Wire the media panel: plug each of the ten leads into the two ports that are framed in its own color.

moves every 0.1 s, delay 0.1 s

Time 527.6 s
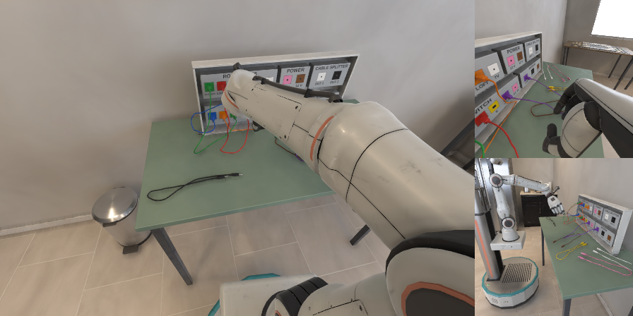C544 R527602392488586549597500523013t524543655i524592657m509562605r486557594l469556584e539532253

hold
B500499500
B502493500
B506483500
B511471500
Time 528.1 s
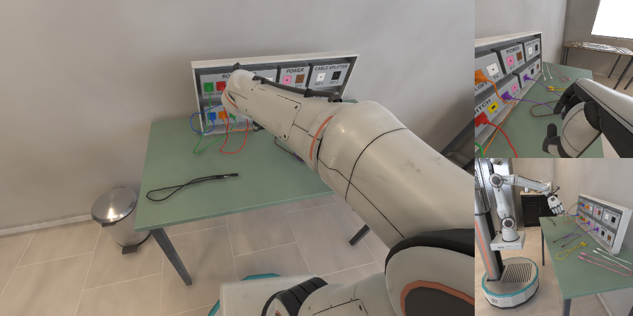C544 R527601392489586549597499523013t524543655i524592657m509562605r486557594l469556584e539532253

B515460500
B518451500
B520445500
B521443500
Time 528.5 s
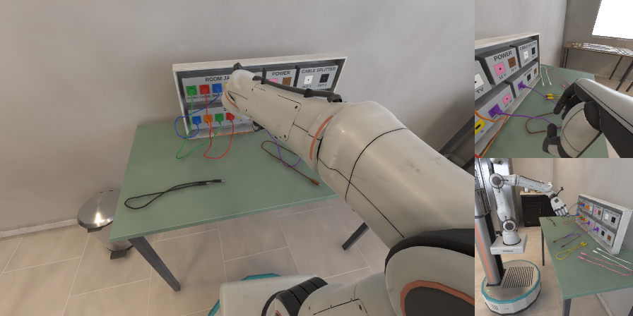C544 R527602392489586549597500523013t524543655i524592657m509562605r486557594l469556584e539532253

B522441500
B522443500
B520447500
B517454500
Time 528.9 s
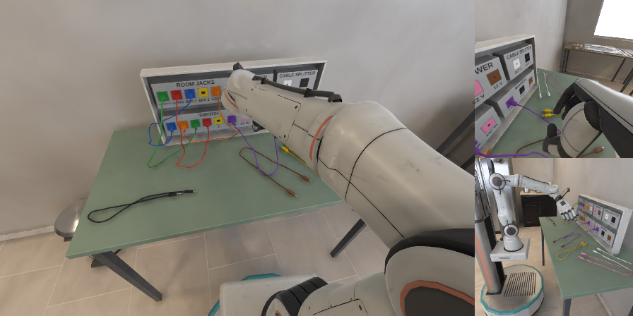C544 R527602392488586549597500523013t524543655i524592657m509562605r486557594l469556584e539532253

B514463500
B510473500
B506485500
hold
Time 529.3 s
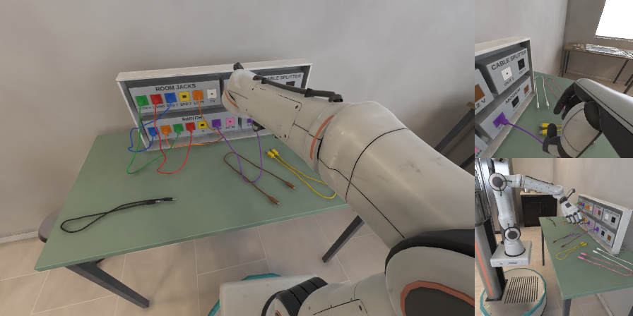C544 R526602392488586549597500523013t524543655i524592657m509562605r486557594l469556584e537532252

hold
hold
hold
hold
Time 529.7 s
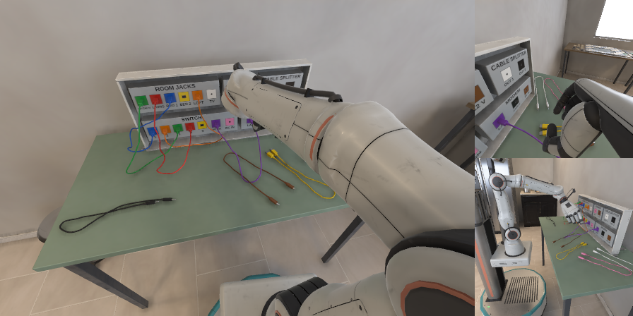C544 R527602392488586549597500523013t524543655i524592657m509562605r486557594l469556584e539532253

R502503500500496500500t500499500i500499500
R504506500500491500500i500499500
R507509501500488500500i500499500
R508512501500485500500i500500499
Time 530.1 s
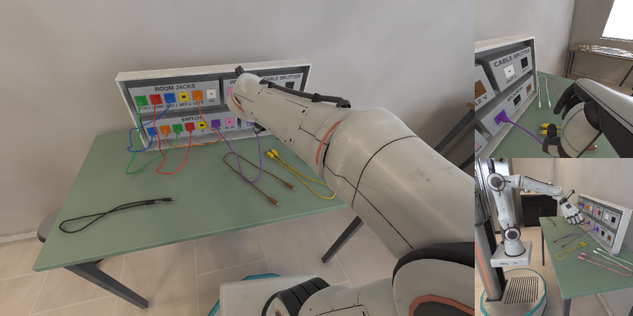C544 R528604392483587547594500534013t524542655i524592657m509562605r486557594l469556584e539533250

R508514501500484501500i500500499
R509515501500483501500i500499500
R510516502500482500500i500500501
R510517502501483500500
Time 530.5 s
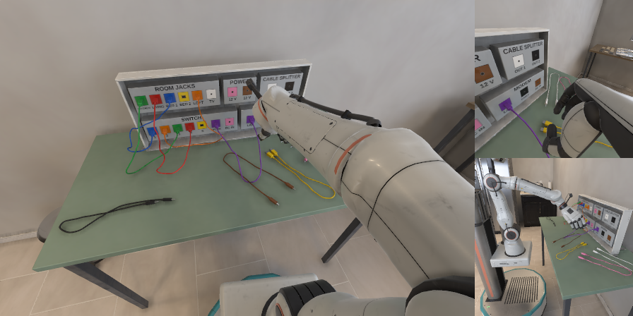C544 R530611393471587540582501557014t524542655i524592657m509562605r486557594l469556584e538533245

R510518502501484500500
R509517501500486500500
R510516502500487500500i500499499
R509515502501489501500
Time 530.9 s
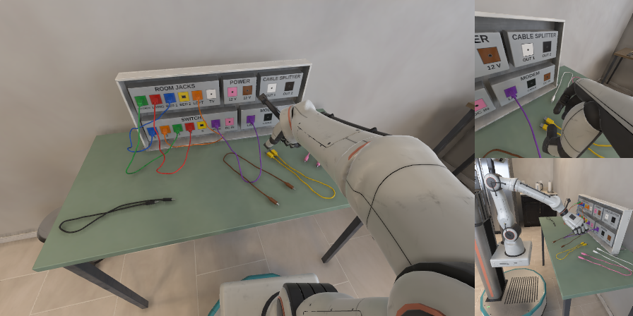C544 R534619394463587533567501574014t524542655i525592657m509562605r486557594l469556584e535533247

R509515502501491501500
R509517502501492500500
R509518502501493500500
R509518502500494500500
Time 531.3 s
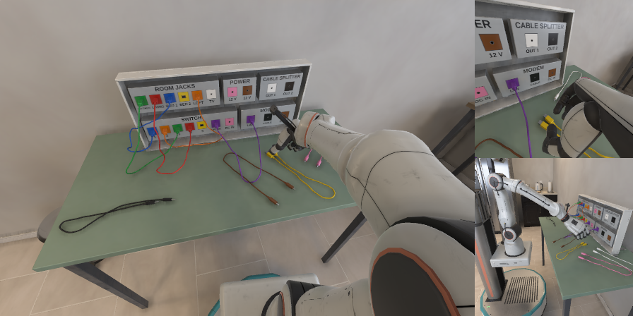C544 R537627395459587528557500582014t524542655i525592656m509562605r486557594l469556584e534532253

R509515502500495500500
R507511501501497500500
R503506500
hold
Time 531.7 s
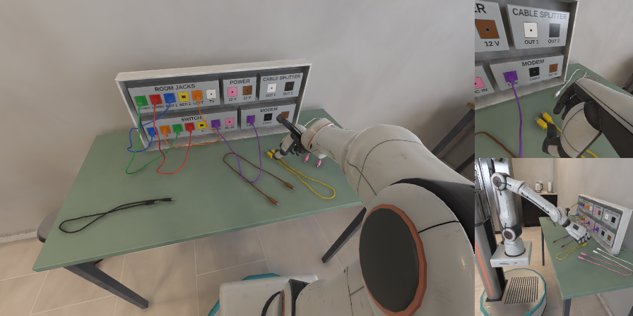C544 R540632395457586527553500585014t524542655i525592656m509562605r486557594l469556584e535532257

R500499499500500500500
hold
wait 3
R499500500
hold
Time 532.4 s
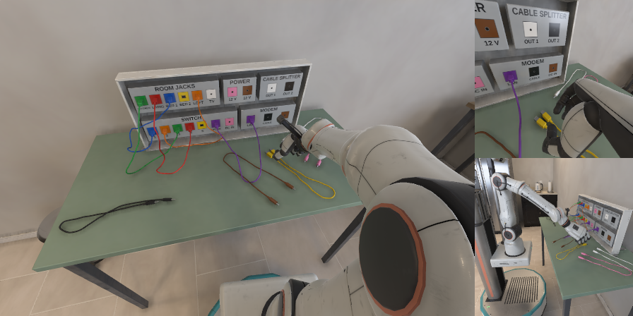C544 R540632395457586527553500585014t524542655i525592656m509562605r486557594l469556584e535532257

R499500500
hold
hold
R499500502499503499500t500501500i500499500
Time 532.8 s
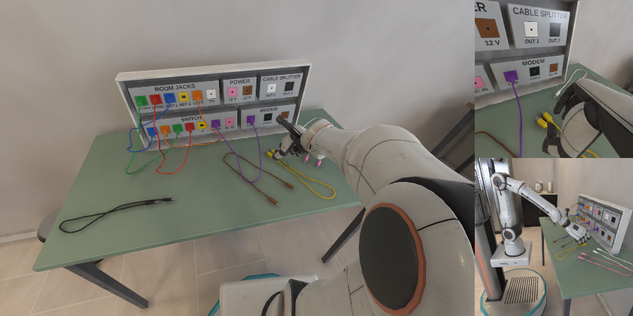C544 R540632395457586526553500585014t524542655i525592656m509562605r486557594l469556584e535532257

R498498506498506498500t500503499i500497499m500500499
R497496509499507498500t500501500i500499500m501500500
R497496509499507498500t501505498i501495498m500500499
R497497508499507499500t502515494i503485493m500500497r500501497l501501497
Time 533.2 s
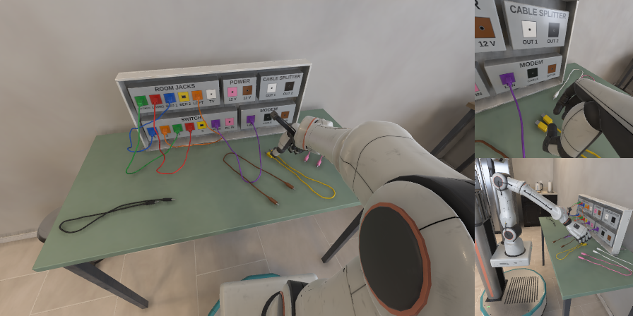C544 R538631399462588528561500579011t524544654i525590656m509562605r486557594l469556584e535532259

R498497508499508499500t500501500i500498500m500500501r500501500l501500500
R498497509499508498500t501508498i501492498m500500498r500501498l501500498
R497498510499509498500t499491504i498508505m500500503r500500502l500499502
R496501512500510499500
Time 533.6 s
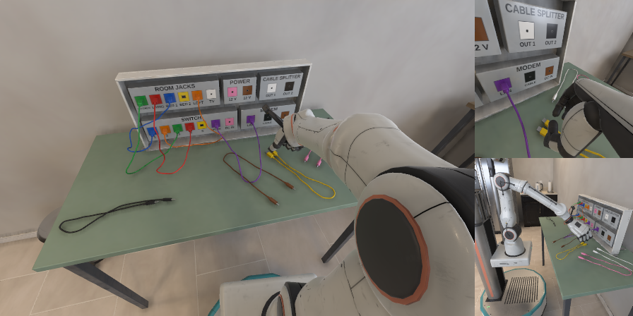C544 R537630403467589531570501572000t526552652i526582654m509562603r486558592l470556583e536532262

R496505514502509500500m500500502
R497509514503509502500
R496512513504509503500i500501500
R495513513505509503500
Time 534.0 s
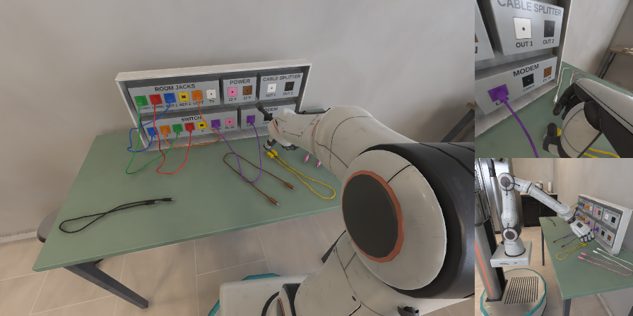C544 R535634409470587538579500561010t525544655i525589657m509562605r486557594l470555585e535532269

R490514507504507502500
R485514498503505501500
R482512492502503501500
R483512490
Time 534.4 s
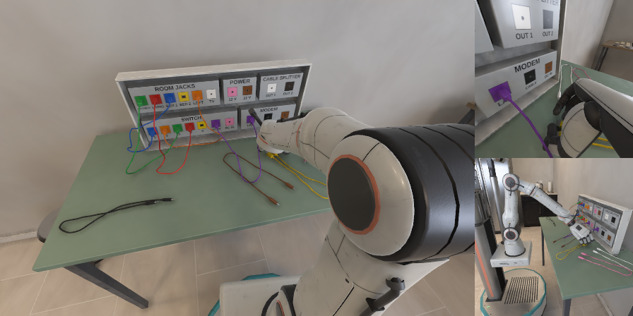C544 R529640410471585544584500555010t525544655i525589657m509562605r486557594l470555585e534533273

R488513491
R494512495
R498508498
R500504499
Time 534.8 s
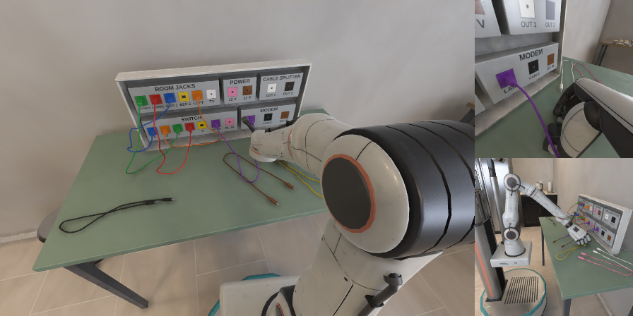C544 R526644408471585545584499555010t525544655i525589656m509562605r486557594l470555585e533533274

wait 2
Ri499501500
hold
R502502500r499499500
R506502503
R510502506i499501501
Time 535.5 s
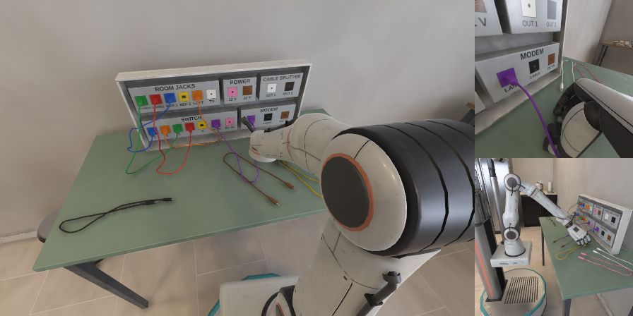C544 R526645408472585544583499555010t525544655i525588656m509562605r486557594l470555585e533533275

R512501508
R513501509
R512500509r500501500
R510497506
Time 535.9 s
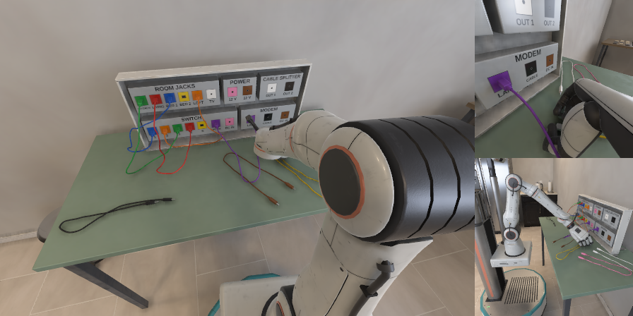C544 R531645412471585544584500555010t525544655i525589657m509562605r485556594l470555585e534533278

R505490498
R501486489
R502489480
R504495476
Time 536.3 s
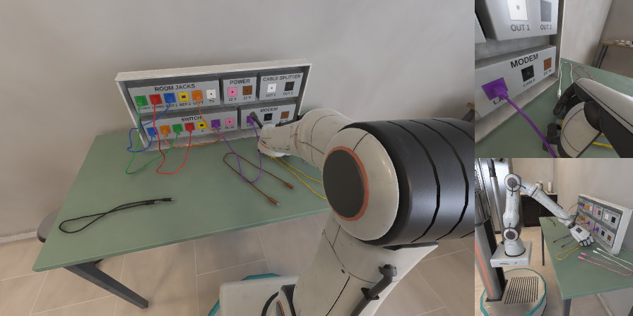C544 R533641410471585544584500555010t525544655i525589657m509562605r485557594l470555585e535532272

R504498478
R503499483
R501500491
hold
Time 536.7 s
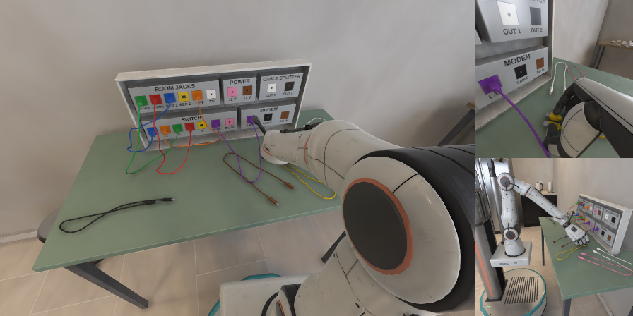C544 R534640401471585545584500555010t525544655i525589657m509562605r485557594l470555585e535532265

hold
hold
R500500509
R500501519
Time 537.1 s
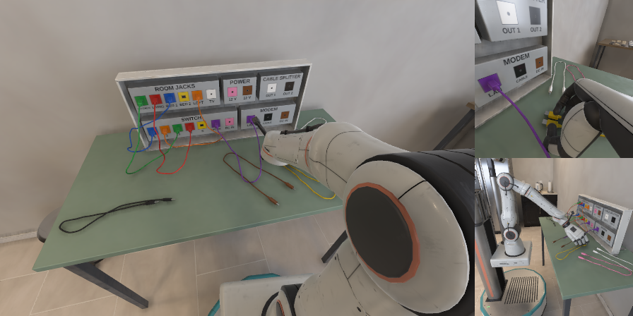C544 R534641402471585544584500555010t525544655i525589657m509562605r485557594l470555585e535532266

R500501524
R500501522
R500503519
R500506515
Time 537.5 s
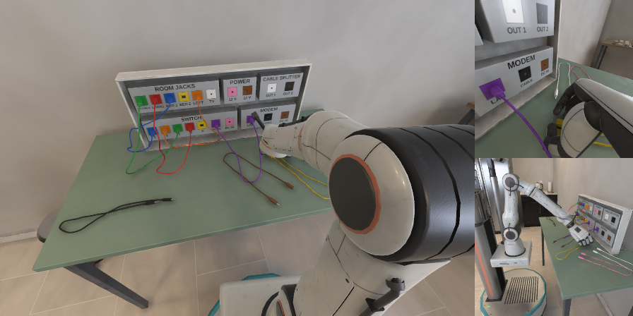C544 R534642411471585544583500555010t525544655i525589657m509562605r485557594l470555585e534533276

R500508509
R501507502
R501504499
hold
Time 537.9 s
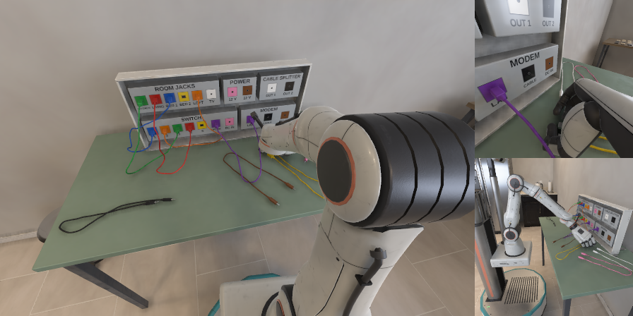C544 R534645415471585544584500555010t525544655i525589657m509562605r485557594l470555585e534534280

Rr501500500
hold
hold
R503499495r500500501
R505499491
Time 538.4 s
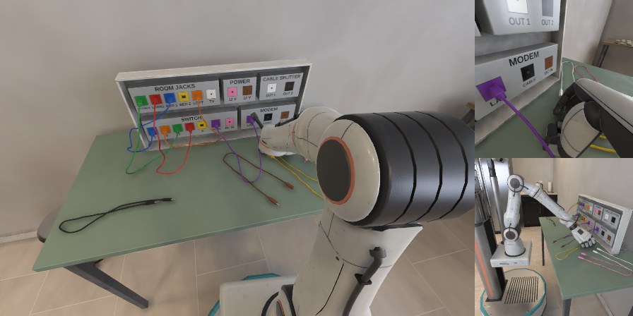C544 R534645414471585544584500555010t525544655i525589657m509562605r486557594l470555585e534534279

R506499489
R506500489
R506500489
R506499489
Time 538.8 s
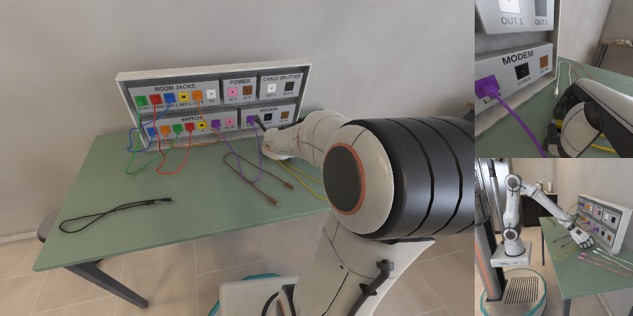C544 R536645410471585544584500555010t525544655i525589657m509562605r486557594l470555585e535533275

R507500489
R506500489
R504500491
R502501495
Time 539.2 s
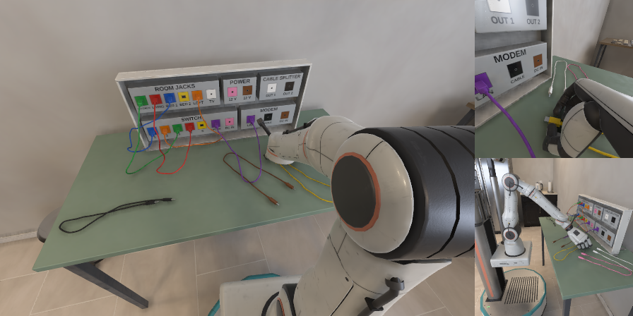C544 R539645406471585544584500555010t525544655i525589657m509562605r486557594l470555585e535532271

hold
hold
Rt499501500
hold
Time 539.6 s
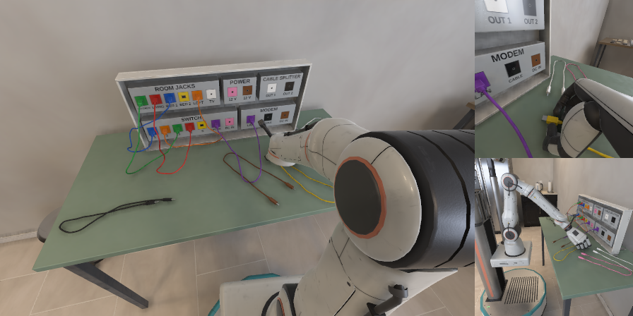C544 R539645405471585544584500555010t525544655i525589657m509562605r486557594l470555585e535532271

hold
R501500498i500499500
R502500497
R502500496
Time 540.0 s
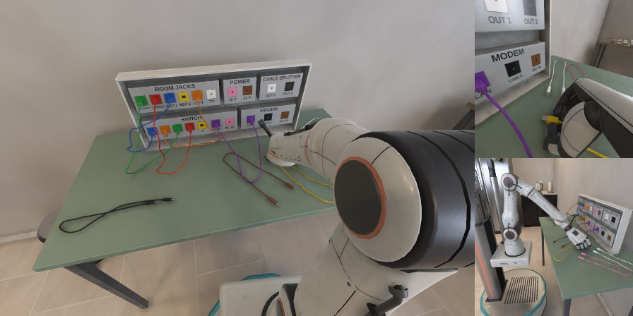C544 R539645405471585544584500555009t525545655i525589657m509562605r486557594l470555585e535532271

hold
hold
R501500499t499499500i500501500
Rt500504500i501495500
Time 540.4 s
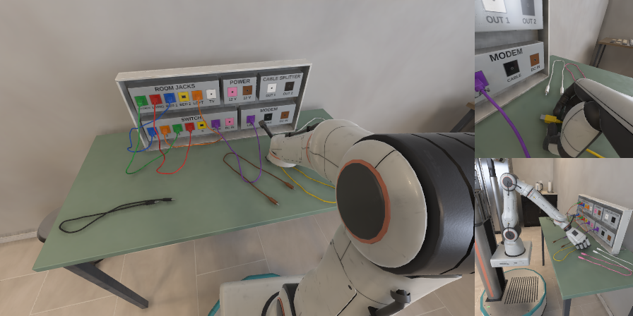C544 R540645404471585544584500555009t525545655i525588657m509561605r486557594l470555585e535532270

hold
R500500500
Rt499503500i500495500
R500500500i500495500
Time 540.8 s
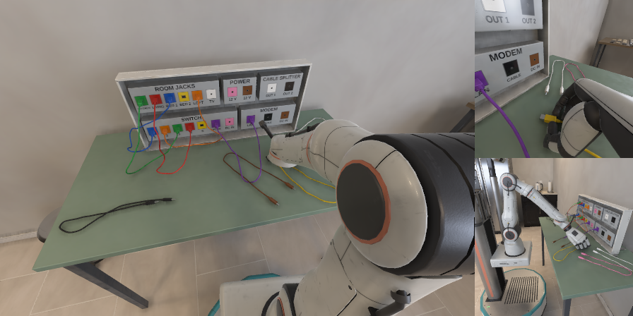C544 R540645404471585544584500555003t525548654i526583657m509561605r486557594l470555585e535532270

Rt500499500i500499500
Rt501510495i502489494m500500498r500500497l500501498
Rt503523487i505478485m500500496r500500496l501500496
Rt504528484i506474482m500500495r500500496l501501496
Rt503524488i505478486m500500495r500500496l501501496
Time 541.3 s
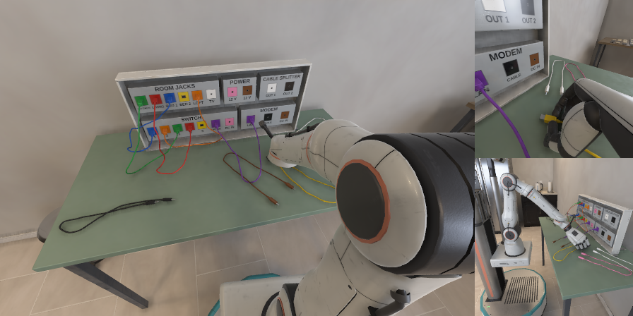C544 R540646404471585544584500555000t525550654i526581656m509561602r486557591l470556582e535532270

Rt502521490i504480489m500500495r500500496l501501496
Rt501517492i503484491m500500496r499500496
R500498500t501515493i503485492m500500496r499501496l500501497
R500496500m500500496r500501496l500501497
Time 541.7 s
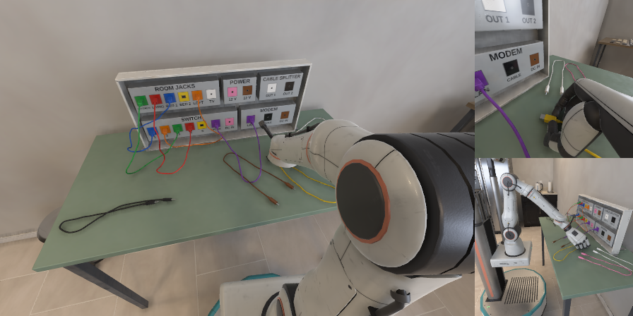C544 R540646404471585544584500555000t525550654i526581656m509562596r486557586l470557578e535532270

R500492500m500500496r500501496l500501497
R501488499m500500496r500501496l500501497
R500484499
R500480499m500502498r499502498l500501498
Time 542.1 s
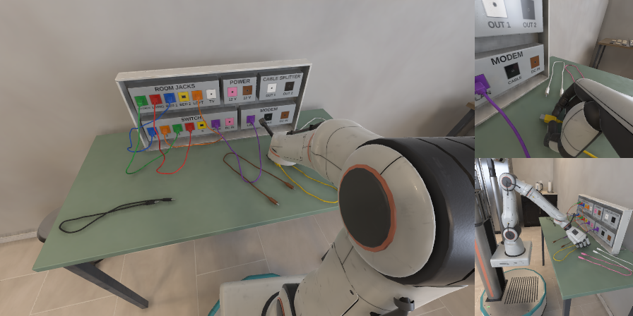C544 R540642404471585544584500555000t525550654i526581656m509562591r486558581l469558574e535532267

R500478500
R500477500
R500478500m500501499r500502499
R501482499
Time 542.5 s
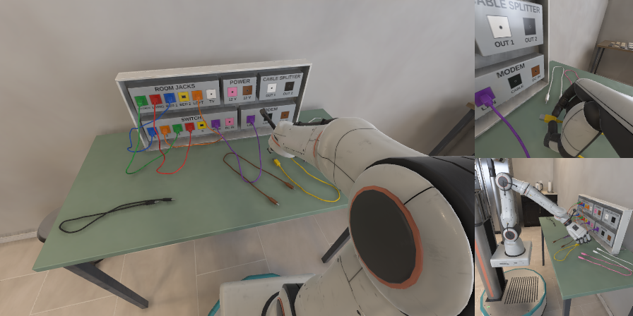C544 R540632404471585545584500555001t525550654i526581656m509564590r486560580l469559573e536532261

R501489499
R500495500
hold
hold
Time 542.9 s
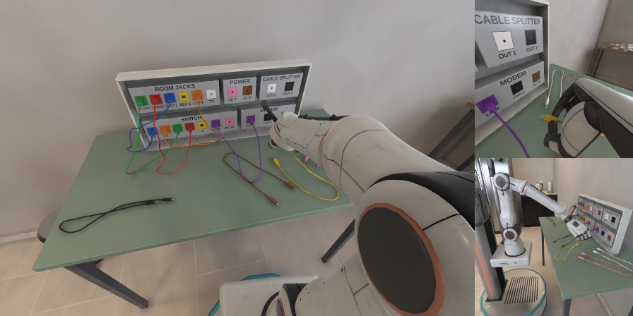C544 R540628404471585544584500555001t525550654i526581656m509564589r486561580l469559572e536532260

hold
R495488497500502500500
R489477494500504500500
R483467491499505500500t501517492i503483491
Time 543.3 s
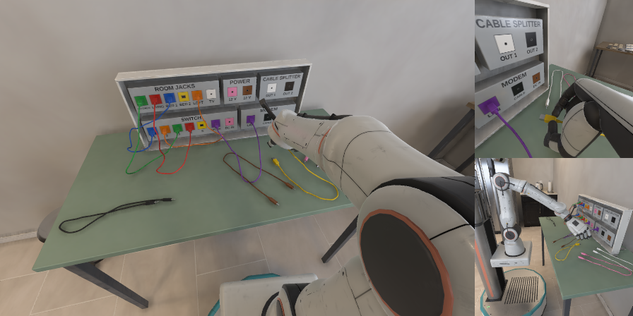C544 R538623403472585545585500552001t525550654i526581656m509564589r486561580l469559572e536532257

R480463490499506500500t502520490i504480488
R478459490499507500500t503524488i505477486
R477460490499507500500t503527485i506474483
R472466488499506500500t504530482i507472480
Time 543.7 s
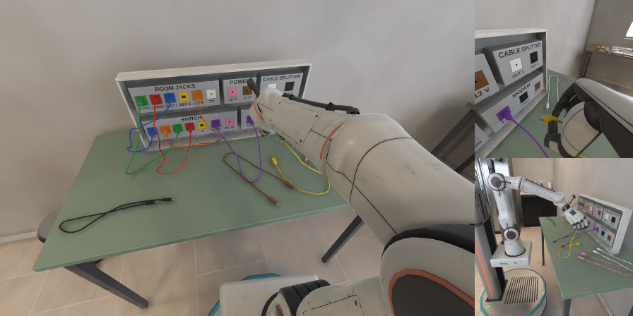C544 R529607398478585548590500543001t525550654i526581657m509564589r486561580l469559572e538532251

R466474485499506500500t504533480i507469478
R460486484499506500500
R457496483499505500500
R455502483500504501500i507469477
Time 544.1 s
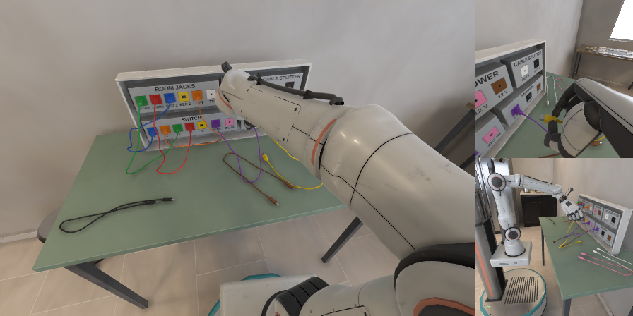C544 R513600391483586549594499534001t525551654i526581657m509564589r486561580l469559572e540532253

R455503482500504501500
R456503483500505501500
R456504484500505501500
R455508488500504501500
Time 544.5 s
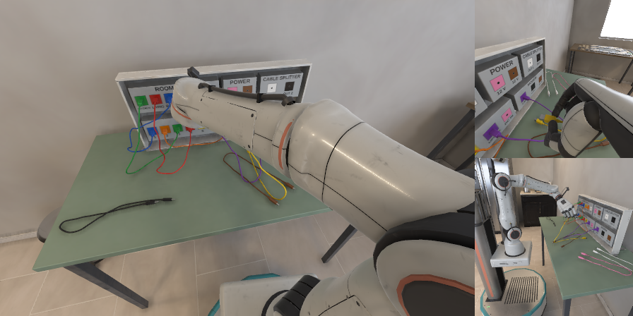C544 R494601384487585551596499526001t525551654i526581657m509564589r486561580l469559572e537532260

R457512495499504501500
R462519507499504502500
R468525517500503502500
R473528522500502502500
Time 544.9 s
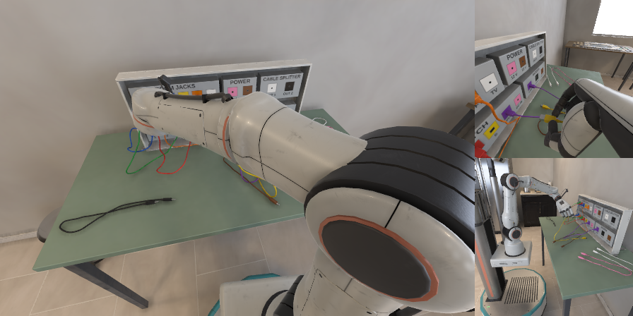C544 R477609386489585552598500520001t525551654i526581657m509564589r486561580l469559572e525533272

R478526523499502502500
R483522521499502502500
R486518517500501502500
R489514513
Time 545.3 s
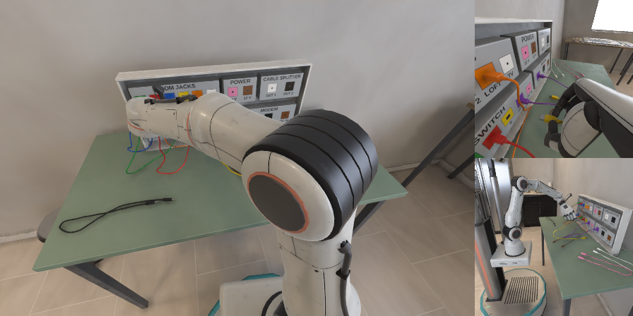C544 R469619394489585551599502517001t525551654i526581657m509564589r486561580l469559572e515537282

R491510509501500501500
R496505505
R499501501500500501500t504529483i506471480m500500499r499501499l500501499
Rt503525485i505475483r499501498
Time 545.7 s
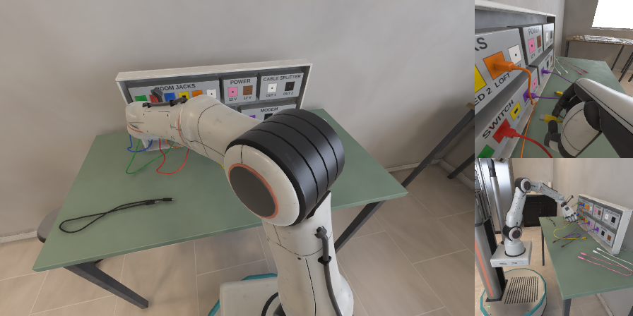C544 R466622397489585552599503516001t525551654i526581657m509564589r486561579l469559572e512538285

Rt502521488i504478486m500501497r500501497l500501498
Rt502517491i503482489r500501498
Rt501514493i502484491m500500499
R502499499m500499501r500500501l501499501
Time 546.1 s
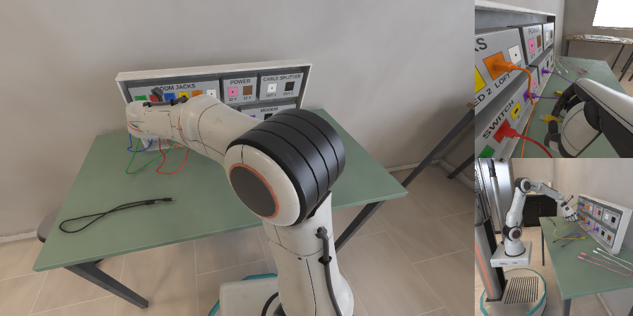C544 R466622397489585552599503516001t525550654i526581657m509565586r486562577l468561570e512538285

hold
hold
hold
R498499511498502500500t502515493m500500502l501500501
R495498523496503499500
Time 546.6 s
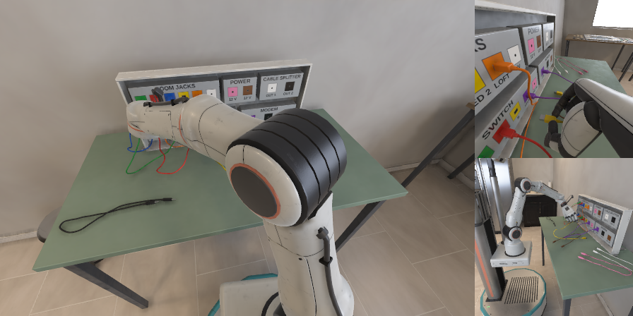C544 R466622397489585551599503516001t524550654i526581657m509564587r486562578l469560571e511539287

R494499530496504499500t503518491i504481489r500500501
R495499529496504499500t503522488i505478486
R496499523t504525486i506475484
R497499516500501500500t504528484i506473481
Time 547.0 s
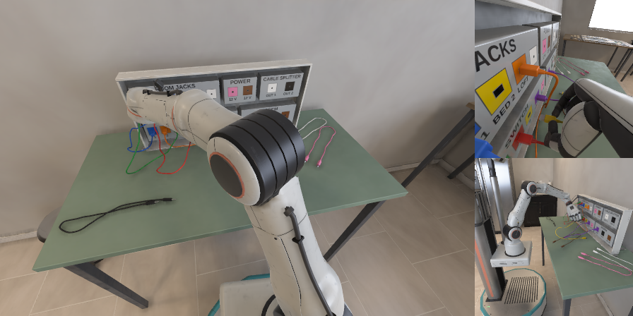C544 R464622408493588547599502511001t525550654i526581657m509564589r486562579l469560572e504545295

R499498507t504532481i507469478
R500498502r499500499
Rt504529483i506471481m500500499
R501499499t503526486i505474484m500501497r499501497l500501498
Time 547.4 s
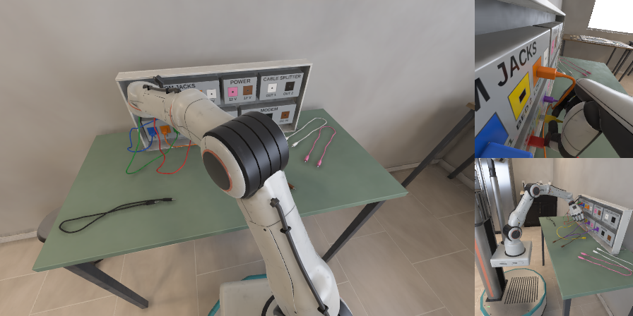C544 R463622413494588546600502510001t524551654i526581657m509564589r486561579l469560572e502548299

Rt503522489i504478487
Rt502518491i503481489
R500498501t502517492i503482490m500500501r500501500l500500501
hold
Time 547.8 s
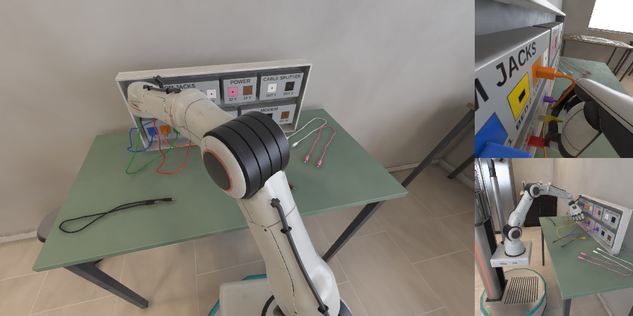C544 R463622413493588546599502510000t524551654i533580657m509565586r485562577l468561570e502548299

R500499501m500499502r500500501l501499501
R501499501
R501498501
Rt505519491i500480488r500499501l501500501
